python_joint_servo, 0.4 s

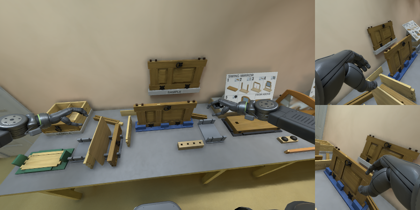R joints 60 87 -75 102 154 -31 -55, 495 -329 305, 17 55 -82, 82 38 43, 20, tips 13 17 104, 13 62 106, 5 36 62, -8 34 55, -18 33 50. L joints 58 86 -73 100 152 -33 -51, 497 330 303, 15 -55 -82, -83 38 -40, 35, tips 13 -16 104, 17 -63 105, 3 -64 105, -10 -64 102, -23 -66 92. Torso joints 785. Base. Head -5 43. Camera 135 -8 711, 73 -7 -68, -9 -100 0
right.servo_j([1.046, 1.521, -1.313, 1.773, 2.691, -0.542, -0.957])
right.gripper.move(0.020)
right.move_thumb(0.013, 0.017, 0.104)
right.move_index(0.013, 0.062, 0.106)
right.move_middle(0.005, 0.036, 0.062)
right.move_ring(-0.008, 0.034, 0.055)
right.move_little(-0.018, 0.033, 0.050)
left.servo_j([1.021, 1.506, -1.276, 1.752, 2.647, -0.572, -0.899])
left.gripper.move(0.035)
left.move_thumb(0.013, -0.016, 0.104)
left.move_index(0.017, -0.063, 0.105)
left.move_middle(0.003, -0.064, 0.105)
left.move_ring(-0.010, -0.064, 0.102)
left.move_little(-0.023, -0.066, 0.092)
torso.move(0.785)
base.move(0.000, 0.000, 0.000)
head.move(-0.091, 0.751)

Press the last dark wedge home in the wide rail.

finish()
